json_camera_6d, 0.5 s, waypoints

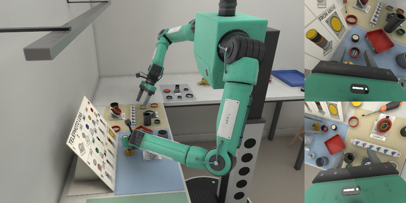R -66 2 1424, -41 90 16, -51 -37 77, 73. L -122 211 1249, -28 19 94, 93 -17 32, 60. Base. Camera 776, -1 -90 -44
{"right": {"position": [-0.066, 0.002, 1.424], "rotation": [-0.754, -0.235, -0.614, -0.514, -0.370, 0.774], "gripper": 0.073}, "left": {"position": [-0.122, 0.211, 1.249], "rotation": [-0.219, -0.967, 0.134, 0.934, -0.167, 0.317], "gripper": 0.060}, "base": [0.000, 0.000, 0.000]}

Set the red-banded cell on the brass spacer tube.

{"right": {"position": [-0.066, 0.002, 1.423], "rotation": [-0.755, -0.240, -0.611, -0.510, -0.371, 0.776], "gripper": 0.073}, "left": {"position": [-0.125, 0.221, 1.263], "rotation": [-0.224, -0.965, 0.133, 0.930, -0.171, 0.327], "gripper": 0.060}, "base": [0.000, 0.000, 0.000]}
